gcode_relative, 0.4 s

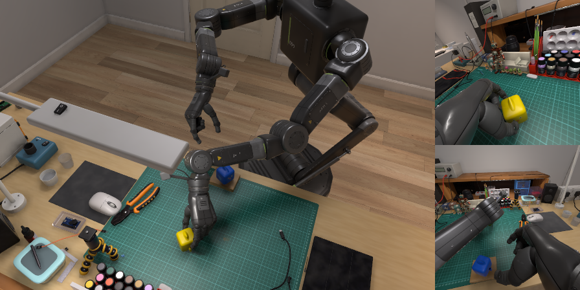R 541 210 169, -18 55 -81, 95 30 0, 42, tips 15 8 124, 15 85 125, 6 44 74, -10 40 66, -22 40 59. L 696 457 37, 37 13 -92, 6 -99 -12, 31, tips 15 -15 124, 15 -78 126, 6 -43 74, -10 -40 66, -22 -39 60. Camera 804 898 929, -27 -62 -74, -92 38 2

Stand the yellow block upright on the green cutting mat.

T1 G91 G1 X0.0 Y0.0 Z0.0 A0.0 B0.0 C0.0 S41.5
T2 G91 G1 X0.0 Y0.0 Z0.0 A0.0 B0.0 C0.0 S13.5
T2 M100 (thumb) 1.0 -11.9 -1.9
T2 M100 (index) 1.9 12.8 -2.8
T2 M100 (middle) 0.0 0.3 -2.8
T2 M100 (ring) 0.0 0.0 -3.1
T2 M100 (little) 0.8 0.0 -3.0
